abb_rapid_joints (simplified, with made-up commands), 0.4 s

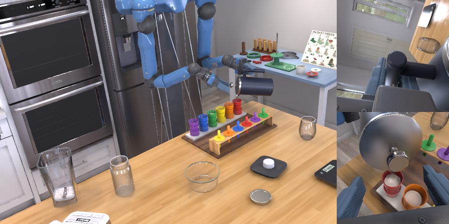R joints -34 -8 124 14 -59 154, 444 87 195, 56 63 -53, 80 -58 16, 94. L joints -5 -18 130 -11 -25 -74, 533 199 292, 100 0 -5, -4 -9 -99, 24. Torso joints 826. Base. Camera 2049 -1092 1049, -81 39 -44, 48 87 -11
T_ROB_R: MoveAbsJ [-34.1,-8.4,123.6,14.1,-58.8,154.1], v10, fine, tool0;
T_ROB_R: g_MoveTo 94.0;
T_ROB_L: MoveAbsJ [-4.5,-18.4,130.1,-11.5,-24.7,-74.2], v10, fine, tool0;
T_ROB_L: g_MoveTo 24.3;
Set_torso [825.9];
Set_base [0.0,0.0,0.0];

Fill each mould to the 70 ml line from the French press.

T_ROB_R: MoveAbsJ [-34.2,-8.6,123.8,14.1,-58.7,154.2], v10, fine, tool0;
T_ROB_L: MoveAbsJ [-4.7,-18.5,130.3,-12.0,-24.4,-74.1], v20, fine, tool0;
T_ROB_L: g_MoveTo 0.0;
Set_base [0.1,-0.2,0.0];
